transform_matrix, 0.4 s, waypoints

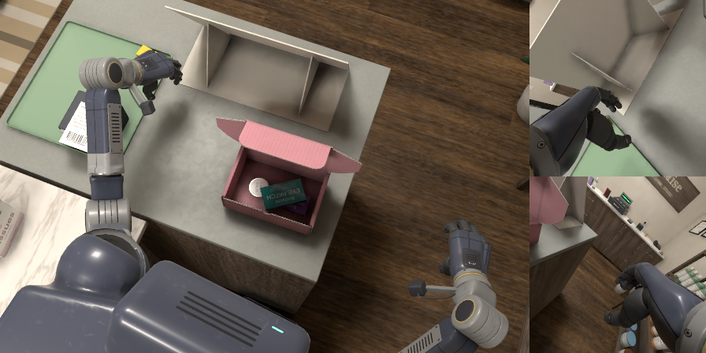R 455 -289 1031, 24 6 -97, 94 24 24, 60, tips 15 9 124, 21 84 125, 4 84 125, -12 85 122, -27 87 109. L 532 454 977, 7 10 -99, -94 35 -3, 55, tips 15 -10 125, 23 -79 126, 6 -80 125, -10 -40 66, -21 -39 59. Base. Camera 80 -52 2096, 30 15 -94, 46 -89 0
right matrix: -0.243 0.941 0.236 0.455 0.970 0.235 0.060 -0.289 0.001 0.243 -0.970 1.031; gripper: 0.060; thumb: 0.015 0.009 0.124; index: 0.021 0.084 0.125; middle: 0.004 0.084 0.125; ring: -0.012 0.085 0.122; little: -0.027 0.087 0.109
left matrix: -0.340 -0.938 0.067 0.532 -0.933 0.346 0.100 0.454 -0.116 -0.028 -0.993 0.977; gripper: 0.055; thumb: 0.015 -0.010 0.125; index: 0.023 -0.079 0.126; middle: 0.006 -0.080 0.125; ring: -0.010 -0.040 0.066; little: -0.021 -0.039 0.059
base: 0.000 0.000 0.000

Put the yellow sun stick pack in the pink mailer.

right matrix: -0.243 0.941 0.235 0.455 0.970 0.236 0.059 -0.289 0.000 0.243 -0.970 1.031; thumb: 0.015 0.010 0.124; middle: 0.004 0.085 0.125
left matrix: -0.070 -0.998 -0.001 0.626 -0.998 0.070 0.004 0.555 -0.004 0.001 -1.000 0.965; gripper: 0.049; thumb: 0.015 -0.015 0.125; index: 0.023 -0.080 0.125; middle: 0.006 -0.079 0.125; little: -0.021 -0.039 0.060
